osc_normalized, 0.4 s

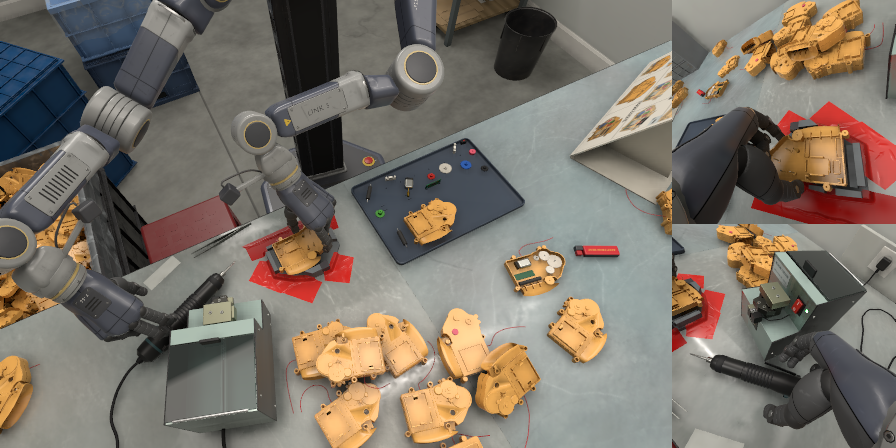R 562 -435 82, -23 20 -95, 85 51 -10, 60, tips 15 10 124, 23 84 125, 6 85 125, -10 40 66, -21 39 60. L 492 -145 40, 4 -5 -100, -78 -63 0, 39, tips 15 -10 124, 15 -83 125, 6 -45 63, -10 -43 56, -22 -41 51. Base. Camera 883 -178 738, -50 11 -86, 28 96 -4

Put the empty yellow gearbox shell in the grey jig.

[0.000, 0.000, 0.000, 0.000, 0.000, 0.000, -0.26, 0.000, 0.000, 0.000, 0.000, 0.000, 0.000, 0.000, 0.000, 0.000, 0.000, 0.000, 0.000, 0.000, 0.000, 0.000, 0.006, -0.001, -0.078, 0.000, 0.000, 0.000, 0.51, 0.000, 0.000, 0.000, 0.000, 0.000, 0.000, 0.000, 0.000, 0.000, 0.000, 0.000, 0.000, 0.000, 0.000, 0.000, 0.000, 0.000, 0.000]
